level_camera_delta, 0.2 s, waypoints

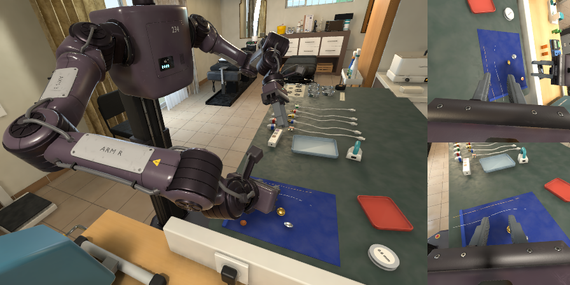R 106 380 381, 54 54 64, 78 -3 -63, 35. L 195 302 578, 10 75 -65, -56 -50 -66, 30. Base. Camera 500, -4 53 85, 100 8 0

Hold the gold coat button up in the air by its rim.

R510515494496498505500 L489532484503498517500 B500500500
